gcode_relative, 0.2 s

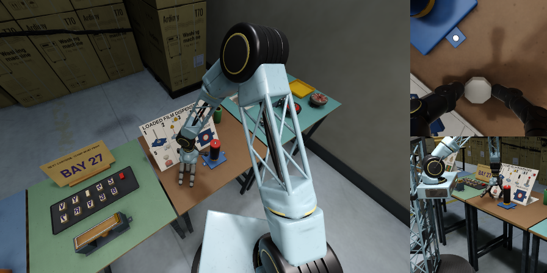R 470 373 838, 0 0 -100, -100 1 0, 39, tips 0 -33 176, 30 125 157, 0 29 178, -30 121 160. Camera 15 216 1709, 61 10 -79, 16 -99 0

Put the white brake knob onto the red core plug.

G91 G1 X0.3 Y-0.7 Z0.7 A0.0 B0.0 C0.0 S21.8
M100 (thumb) 0.0 7.8 -2.2
M100 (index) 0.0 -7.3 6.3
M100 (middle) 0.0 -10.3 -3.4
M100 (ring) 0.0 -7.3 6.2
